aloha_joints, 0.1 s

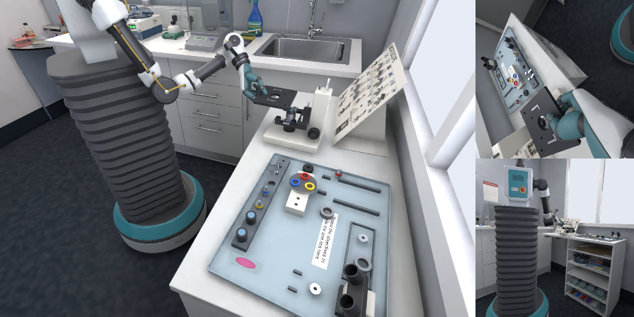R joints 14 13 95 -34 -101 -151, 428 -485 986, 49 -84 -24, -56 -9 -83, 0, tips 27 51 117, 24 69 126, 5 58 120, -10 41 61, -21 40 55. Torso joints 412. Base. Camera -98 -1137 1382, 39 65 -65, 84 -54 -3
[0.251, 0.235, 1.659, -0.593, -1.757, -2.628, 0.00, 0.027, 0.051, 0.117, 0.024, 0.069, 0.126, 0.005, 0.058, 0.120, -0.010, 0.041, 0.061, -0.021, 0.040, 0.055, 0.412, 0.000, 0.000, 0.000]

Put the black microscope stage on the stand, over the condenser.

[0.312, 0.235, 1.569, -0.610, -1.718, -2.628, 0.00, 0.026, 0.086, 0.085, 0.021, 0.042, 0.117, 0.005, 0.041, 0.109, -0.011, 0.041, 0.061, -0.021, 0.040, 0.054, 0.412, 0.000, 0.000, 0.000]
